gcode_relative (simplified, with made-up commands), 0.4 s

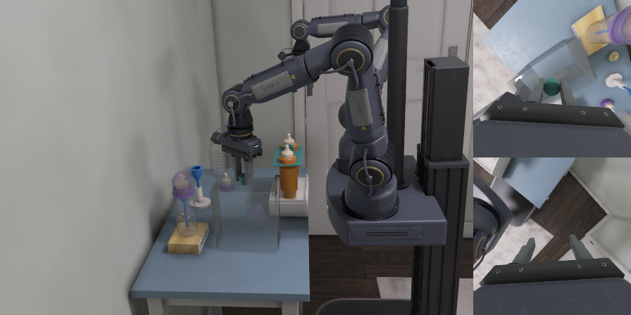R 278 -379 1080, 0 0 -100, 71 -71 0, 70. L 430 226 1004, 0 0 -100, 77 -64 0, 31. Base. Camera 249 1444 1571, 15 -91 -38, -99 -13 -7

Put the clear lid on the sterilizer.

T2 G91 G1 X-1.8 Y-2.8 Z49.6 A0.1 B0.0 C-6.2 S0.0
